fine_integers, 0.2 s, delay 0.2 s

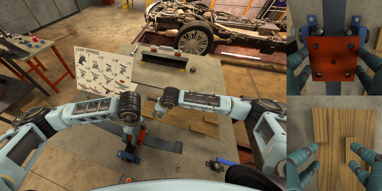R 463 -130 98, 32 9 -94, 87 -42 26, 53, tips 18 -34 131, 19 35 131, -19 35 131, -19 -35 131. L 304 12 177, 0 -1 -100, 91 -41 0, 76, tips 18 44 131, 19 -48 131, -19 -48 131, -19 45 132. Base. Head -6 52. Camera 129 -9 665, 62 -6 -79, -10 -100 0
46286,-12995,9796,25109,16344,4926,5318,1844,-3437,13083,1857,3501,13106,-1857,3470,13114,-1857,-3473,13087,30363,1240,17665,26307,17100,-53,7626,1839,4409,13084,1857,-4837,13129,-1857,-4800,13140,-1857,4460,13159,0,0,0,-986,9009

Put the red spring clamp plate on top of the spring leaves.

46286,-12977,9792,25106,16344,4922,5280,1845,-3505,13067,1857,3466,13103,-1857,3495,13113,-1857,-3526,13094,30253,1350,17170,26378,17086,-38,6152,1838,1458,12637,1857,-149,12179,-1857,-219,12193,-1857,105,12142,8,1,-1,-1012,9006
